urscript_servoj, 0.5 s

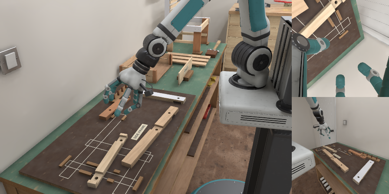R joints -28 6 129 1 10 33, 533 258 273, 52 28 -81, 86 -16 49, 68, tips 0 -42 147, 113 -36 129, 25 34 147, -25 34 147, -113 -36 129. Torso joints 698. Base. Camera 227 1034 743, 22 -85 -47, -97 -23 -3
servoj([-0.4971, 0.1000, 2.2455, 0.0095, 0.1676, 0.5760])
rq_move(146)
set_thumb([0.000, -0.042, 0.147])
set_index([0.113, -0.036, 0.129])
set_middle([0.025, 0.034, 0.147])
set_ring([-0.025, 0.034, 0.147])
set_little([-0.113, -0.036, 0.129])
set_torso([0.698])
set_base([0.000, 0.000, 0.0000])

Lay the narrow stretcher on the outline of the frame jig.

servoj([-0.4970, 0.0887, 2.2431, 0.0097, 0.1813, 0.5759])
rq_move(145)
set_thumb([0.000, -0.041, 0.146])
set_index([0.112, -0.037, 0.129])
set_little([-0.112, -0.037, 0.129])
set_torso([0.646])
